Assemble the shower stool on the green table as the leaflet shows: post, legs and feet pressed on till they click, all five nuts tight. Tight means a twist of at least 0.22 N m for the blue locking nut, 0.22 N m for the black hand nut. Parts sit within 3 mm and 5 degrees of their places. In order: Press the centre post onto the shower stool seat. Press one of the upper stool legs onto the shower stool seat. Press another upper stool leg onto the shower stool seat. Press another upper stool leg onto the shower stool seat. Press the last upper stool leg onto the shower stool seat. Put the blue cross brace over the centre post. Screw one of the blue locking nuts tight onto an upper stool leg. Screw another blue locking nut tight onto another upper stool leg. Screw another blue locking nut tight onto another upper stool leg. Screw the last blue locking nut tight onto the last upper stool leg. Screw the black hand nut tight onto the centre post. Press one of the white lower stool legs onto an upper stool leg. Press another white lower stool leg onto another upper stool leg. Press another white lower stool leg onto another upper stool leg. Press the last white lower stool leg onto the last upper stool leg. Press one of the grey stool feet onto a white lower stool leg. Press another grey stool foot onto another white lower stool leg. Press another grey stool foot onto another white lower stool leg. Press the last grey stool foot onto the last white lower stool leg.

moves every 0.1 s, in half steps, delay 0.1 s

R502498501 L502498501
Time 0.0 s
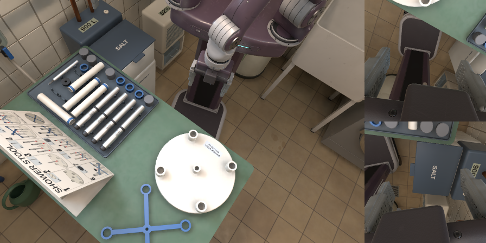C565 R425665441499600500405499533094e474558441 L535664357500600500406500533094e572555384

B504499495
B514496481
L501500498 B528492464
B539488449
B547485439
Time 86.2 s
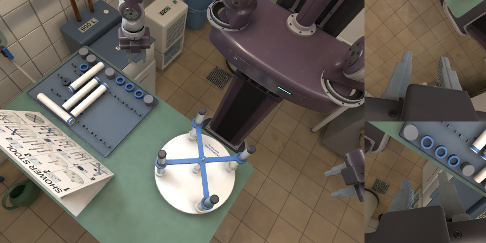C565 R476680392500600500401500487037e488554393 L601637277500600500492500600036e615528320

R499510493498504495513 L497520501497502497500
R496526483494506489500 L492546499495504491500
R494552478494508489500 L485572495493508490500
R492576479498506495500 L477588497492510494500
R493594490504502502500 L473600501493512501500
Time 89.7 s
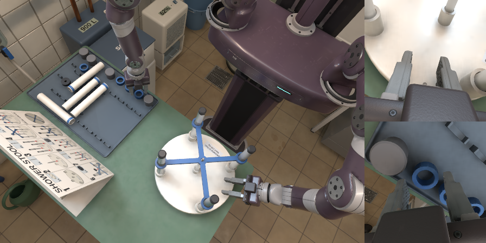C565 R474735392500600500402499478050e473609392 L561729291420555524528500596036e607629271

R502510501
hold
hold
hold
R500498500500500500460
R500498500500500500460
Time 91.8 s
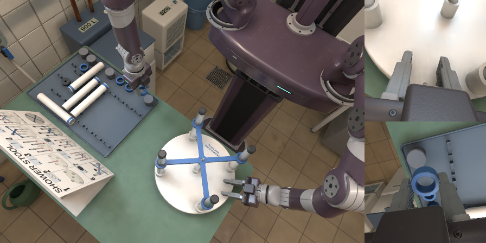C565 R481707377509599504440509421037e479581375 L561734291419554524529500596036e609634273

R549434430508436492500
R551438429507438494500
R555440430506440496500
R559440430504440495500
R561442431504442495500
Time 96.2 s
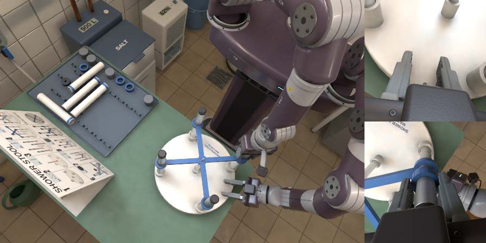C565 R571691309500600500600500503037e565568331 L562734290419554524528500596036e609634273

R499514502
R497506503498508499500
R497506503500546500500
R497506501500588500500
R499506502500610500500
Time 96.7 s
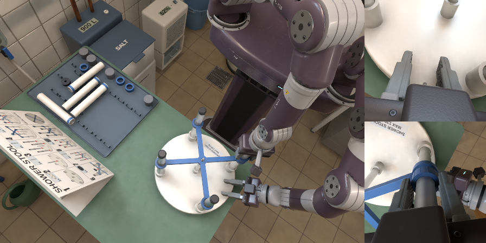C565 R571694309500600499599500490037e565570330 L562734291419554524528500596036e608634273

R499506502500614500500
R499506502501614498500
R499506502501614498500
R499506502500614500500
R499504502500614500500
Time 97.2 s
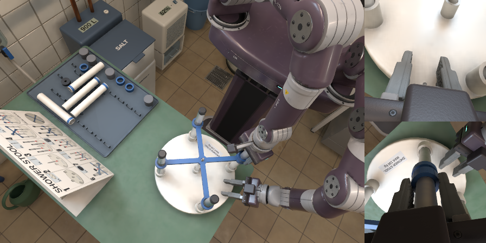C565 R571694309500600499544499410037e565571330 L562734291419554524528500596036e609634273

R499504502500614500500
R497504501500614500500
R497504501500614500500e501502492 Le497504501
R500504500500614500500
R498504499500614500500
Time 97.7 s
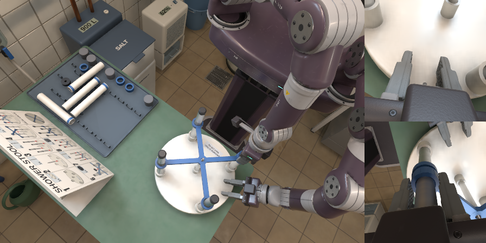C565 R571694309500600499436499423037e565571330 L562734291419554524529500596036e609634273

R498504499498614499500
R498504499498614499500
R498504499498614499500
R498504499500614500500
R498504499500614500500
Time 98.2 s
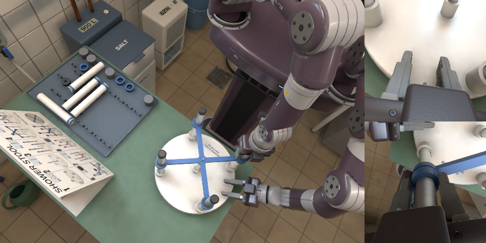C565 R571694309500600499400500505037e565571330 L562734291419554524528500596036e609634273

R498504499500614500500
R497504501498614499500
R497504501498614499500
R497504501500614500500
R497504501500614500500
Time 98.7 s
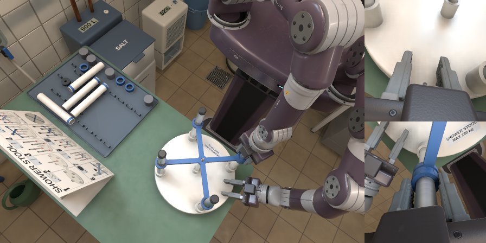C565 R571694309500600499453501588037e565571330 L562734291419554524528500596036e609634272

R497504501500614500500
R497504501500614500500
R497504501500614500500
R497504501500614500500
R497504501500606500500
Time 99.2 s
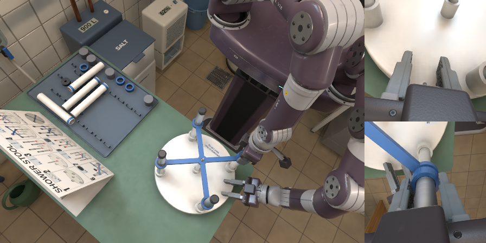C565 R571694309500600500561500579037e565571330 L562734291419554524528500596036e608634272

R497504501500568500500
hold
hold
hold
R497504501500502500511
hold
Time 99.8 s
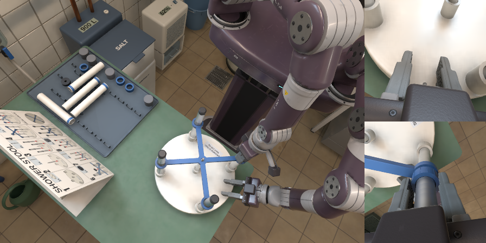C565 R571694309501600499587500550037e565571330 L562734291419554524528500596036e608634272

hold
hold
R499500502500474500500
R499500502500432500500
R498500504500400500500
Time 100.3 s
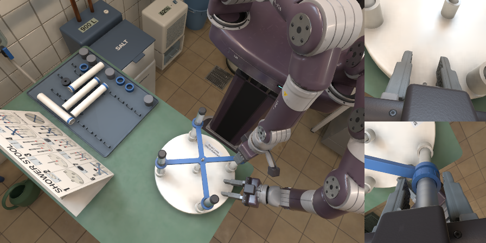C565 R571695309500600499584500555048e565571330 L562734291419554524528500596036e608634272

R499500502500388500500
R499500502500388500500
R499500502500388500500
R499500502500388500500
R499500502500388500500
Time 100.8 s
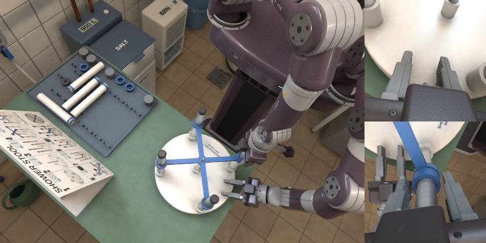C565 R571695309500600499512501599048e565572330 L562734291419554524528500596036e608634272

R499500502500388500500
R499500502500388500500
R499500502500388500500
R497500501500388500500
R497500503500388500500
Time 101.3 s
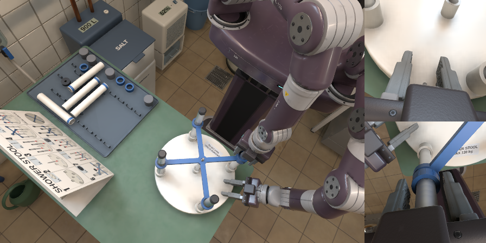C565 R571695309500600499415501552048e565572330 L562734291419554524528500596036e608634272

R499500502502388501500
R499500502502388501500
R499500502500388500500
R499500502500388500500
R499500502500388500500
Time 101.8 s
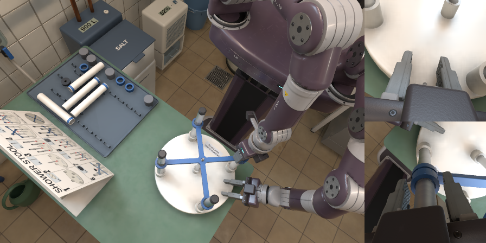C565 R571695309500600499411500454048e565572330 L562734291419554524528500596036e608634272

R499500502500388500500
R497500501500388500500
R497502501500388500500
R499502502500388500500
R499502502500388500500
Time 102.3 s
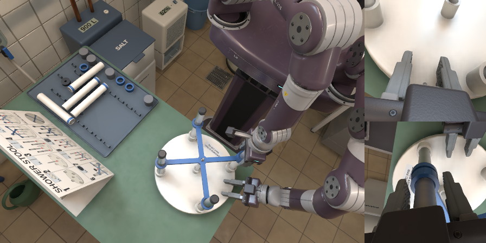C565 R571695309500600499484499401048e565572330 L562734291419554524528500596036e608634272

R499502502500388500500
R499502502500388500500
R499502502500388500500
R497502501500388500500
R497502501500388500500
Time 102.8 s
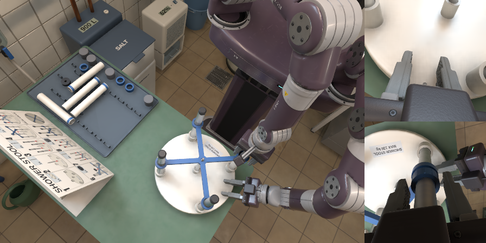C565 R571695309500600499583500444048e565572330 L562734291419554524528500596036e608634272

R499502502500412500500
R499502502500456500500
hold
hold
R499502502500500500482
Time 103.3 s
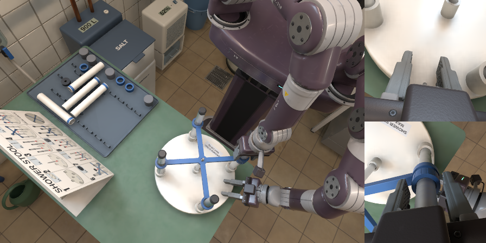C565 R571695309500600499600500501048e565572330 L562734291419554524528500596036e608634272

hold
hold
R497502501
R497502501498510499500
R497502501498548499490
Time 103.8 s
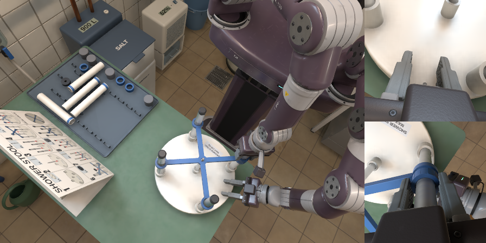C565 R571695309500600499600500502037e565572330 L562734291419554524528500596036e608634272

R497502501500588500500
R497502501501610498500
R497502501500616500500
R497502501500616500500
R497502501500614500500
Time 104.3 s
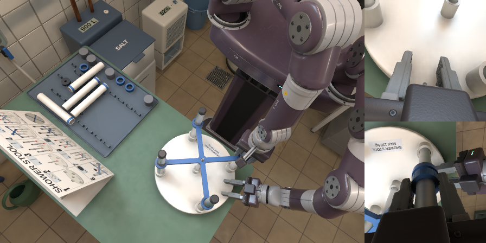C565 R571695309500600499575499434037e565572331 L562734291419554524528500596036e608634272

R497502501500614500500
R497502501500616500500
R497502501500616500500
R497502501500616500500
R497502501500616500500
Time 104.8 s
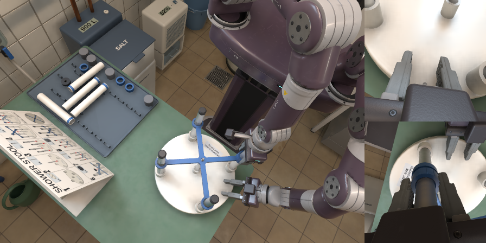C565 R571695309500600499483499402037e565572331 L562734291419554524529500596036e608634272

R497502501500616500500
R497502501500616500500
R498502499500616500500
R498502499502614501500
R498502499500614500500
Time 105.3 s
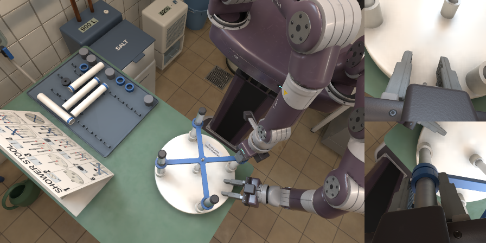C565 R571695309500600499406500465037e565572331 L562734291419554524529500596036e608634272

R498502499500614500500
R498502499500616500500
R497502501500616500500
R497502501500614500500
R497502501500616500500
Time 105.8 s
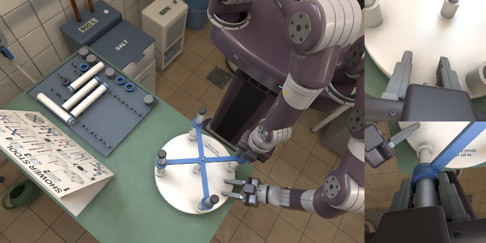C565 R571695309500600499422501563037e565572331 L562734291419554524528500596036e608634272

R497502501500616500500
R497502501500614500500
R497502501500614500500
R497502501500614500500
R497502501500614500500e501500492 Le497504501
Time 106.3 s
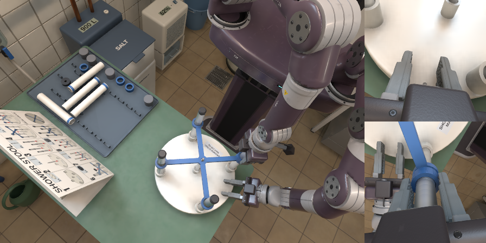C565 R571695309500600499514501599037e565572331 L562734291419554524528500596036e608634272

R497502501500616500500
R497502501500608500500
R497502501500568500500
R497502501500526500500
hold
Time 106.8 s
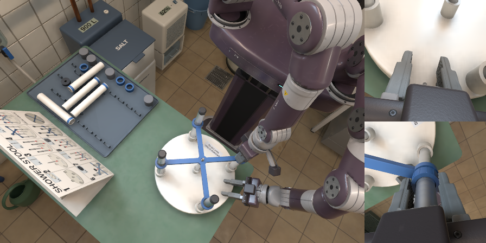C565 R571695309500600499586500550037e565572330 L562734291419554524529500596036e608634272

hold
R497502501500502500511
hold
R497502501500500500500
hold
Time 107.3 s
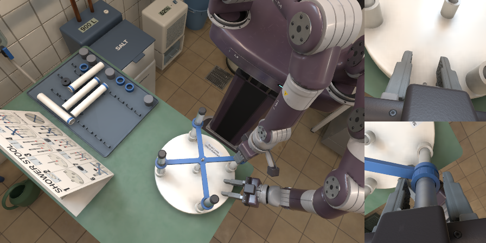C565 R571695309500600499588500548048e565572330 L562734291419554524529500596036e608634272

R497502501500492500500
R497502501500454500500
R499502502500412500500
R499502502500390500500
R500502500500386500500
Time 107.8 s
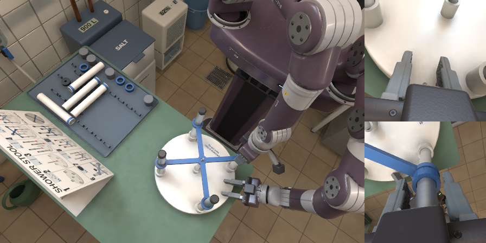C565 R571695309500600499568501573048e565572331 L562734291419554524529500596036e608634272

R499502502500388500500
R497502501500388500500
R497502501500388500500
R497502501500388500500
R499502502500388500500
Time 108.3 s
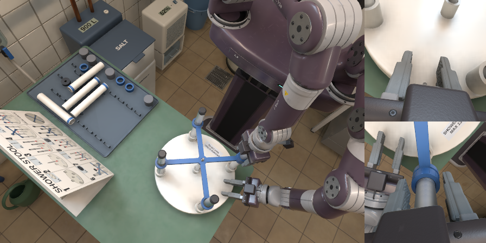C565 R571695309500600499471501596048e565572331 L562734291419554524529500596036e608634272

R499502502500386500500
R499502502502388501500
R497502501502388501500
R498502499500388500500
R498502499500388500500
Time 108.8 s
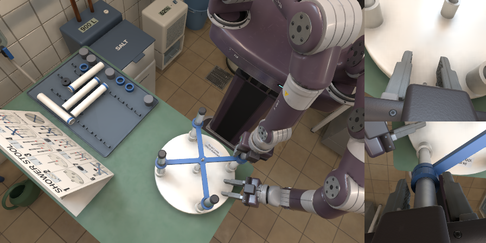C565 R571695309500600500403500525048e565572331 L562734291419554524528500596036e608634272

R499502502500386500500
R499502502500386500500
R499502502500388500500
R497502501500388500500
R497502501500388500500
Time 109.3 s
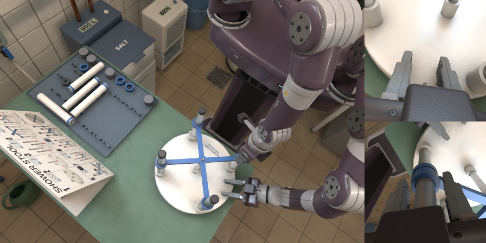C565 R571695309500600499430499429048e565572331 L562734291419554524529500596036e608634272

R499502502500388500500
R499502502500388500500
R499502502500388500500
R497502501500388500500
R497502501500388500500
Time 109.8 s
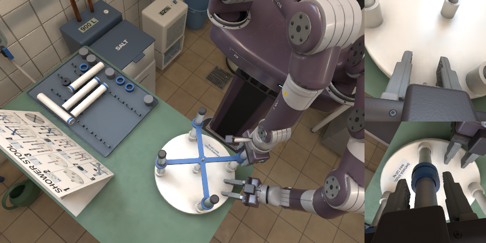C565 R571695309500600499525499403048e565572331 L562734291419554524529500596036e608634272

R499502502500388500500
R499502502500386500500
R499502502500388500500
R497502501500396500500
R497502501500434500500
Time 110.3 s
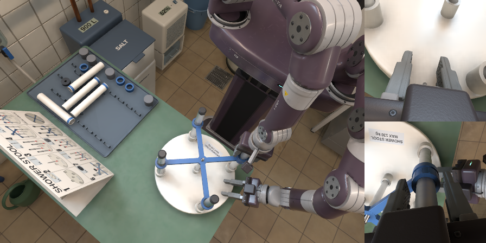C565 R571695309500600499596500472048e565572331 L562734291419554524528500596036e608634272

R497502501500474500500
hold
R499502502
R499502502500502500482
hold
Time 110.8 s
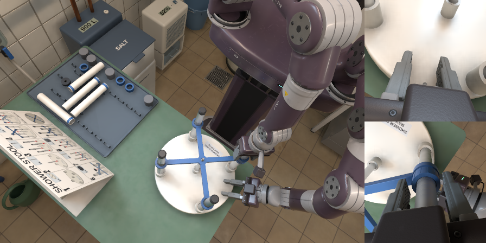C565 R571695309500600499600500502048e565572331 L562734291419554524529500596036e608634272

hold
hold
R497502501498510499500
R497502501498548499490
R497502501500588500500
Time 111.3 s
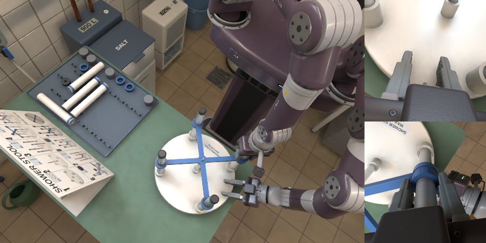C565 R571695309500600499600500496037e565572331 L562734291419554524529500596036e608634272

R497502501500610500500
R497502501500616500500
R497502501500616500500
R497502501500614500500
R499502502500614500500
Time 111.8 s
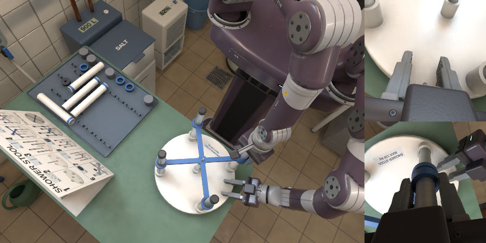C565 R571695309500600499561499420037e565572331 L562734291419554524529500596036e608634272

R499502502500616500500
R497502501500616500500
R497502501500616500500
R499502502500616500500
R497502501500614500500
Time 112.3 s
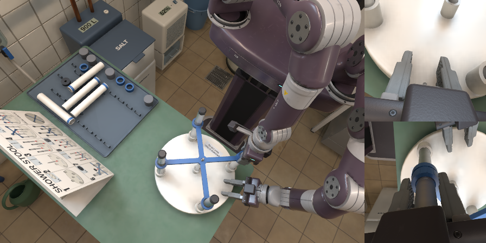C565 R571695309500600499462499407037e565572331 L562734291419554524529500596036e608634272

R497502501500614500500
R498502499500616500500
R498502499500616500500
R498502499500616500500
R498502499500614500500
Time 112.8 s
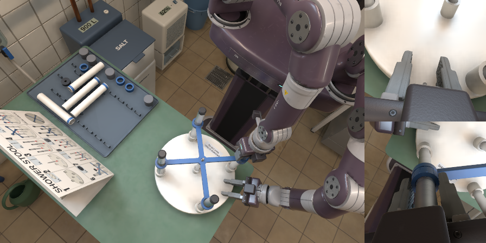C565 R571695309500600499401500485037e565572331 L562734291419554524529500596036e608634272

R498502499501614498500
R498502499501616498500
R497502501498616499500
R497502501498614499500
R497502501500614500500
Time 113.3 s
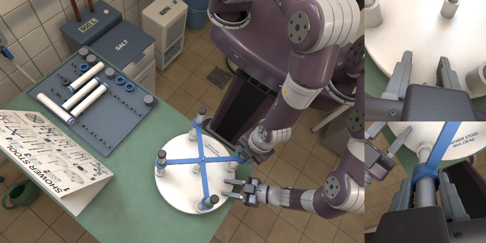C565 R571695309500600499437501577037e564572331 L562734291419554524528500596036e608634272

R497502501500616500500
R497502501500616500500
R497502501500614500500
R497502501500614500500
R497502501500616500500
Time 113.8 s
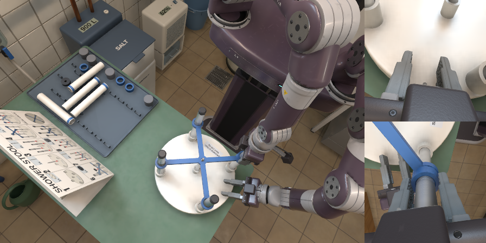C565 R571695309500600499534501594037e564572331 L562734291419554524529500596036e608634272

R497502501500608500500
R497502503500568500500
R497502503500528500500
hold
hold
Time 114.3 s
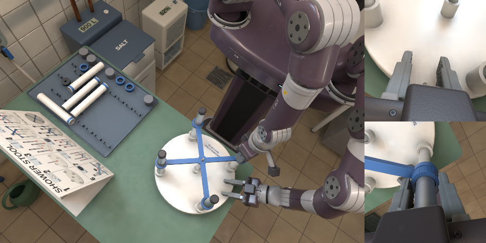C565 R571695309500600499587500549037e564572332 L562734291419554524529500596036e608634272

R497502503500502500511
hold
hold
hold
R499502502500494500500
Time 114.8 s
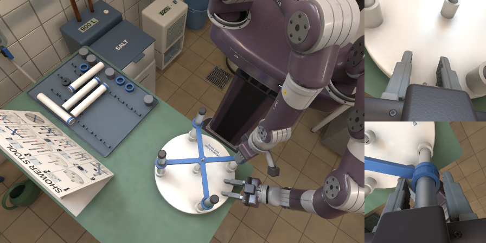C565 R571695309500600499587500549048e564572332 L562734291419554524529500596036e608634272

R499502502500458500500
R499502502500420500500
R497502501500400500500
R497502501500396500500
R498502504500396500500
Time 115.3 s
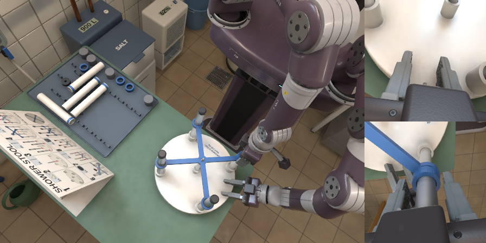C565 R571695309500600499554501584048e565572332 L562734291419554524529500596036e608634272

R498502504500396500500
R498502504500396500500
R497502501500396500500
R498502499500398500500
R497502501500398500500
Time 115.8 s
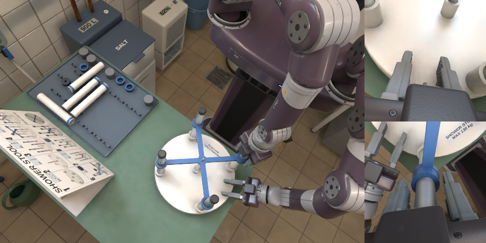C565 R571695309500600499454501589048e564572332 L562734291419554524529500596036e608634272

R499502502500396500500
R499502502500394500500
R500502500500396500500
R497502501500404500500
R497502501500438500500
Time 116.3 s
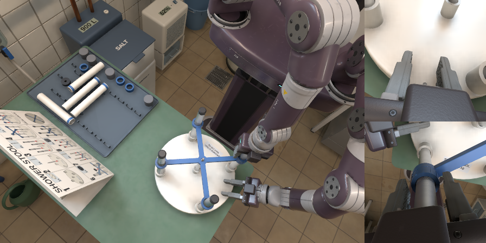C565 R571695309500600499401500514048e564572332 L562734291419554524529500596036e608634272

hold
hold
hold
R499502502500502500483
hold
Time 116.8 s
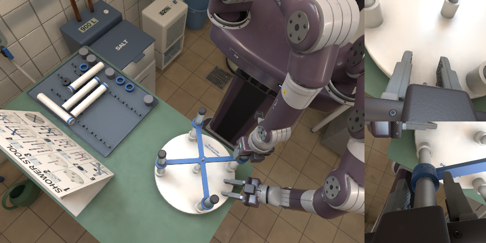C565 R571695309500600499400500495046e564572332 L562734291419554524528500596036e608634272

hold
hold
R497502501500524500500
R497502501500564500490
R497502501500594500500
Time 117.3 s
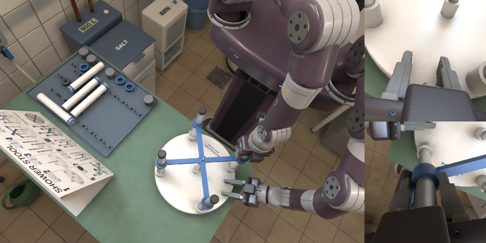C565 R571695309500600499400500508037e564572332 L562734291419554524529500596036e608634272

R497502501500604500500
R497502501500606500500
R497502501500608500500
R497502501500608500500
R497502501500606500500
